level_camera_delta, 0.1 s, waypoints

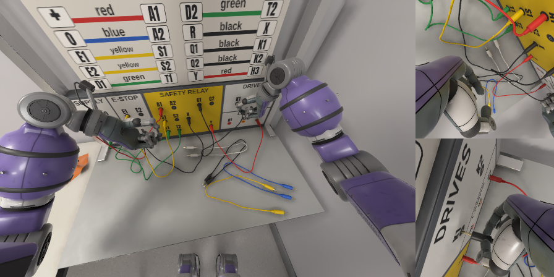R 123 376 434, -77 59 23, 63 77 11, 1, tips 17 35 106, 19 57 107, 7 45 62, -10 43 55. L -131 300 261, 99 7 12, 7 -100 -5, 11, tips 17 -28 107, 17 -66 108, 7 -43 74, -10 -40 66. Base. Head 0 52. Camera 1362, 0 79 62, 100 0 0

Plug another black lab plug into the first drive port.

R500500499500500500501t503513493i502487492m500500501r500500501 L500500501500500500501t500500500i500499500m500500499r500500500 B500500500 E501498
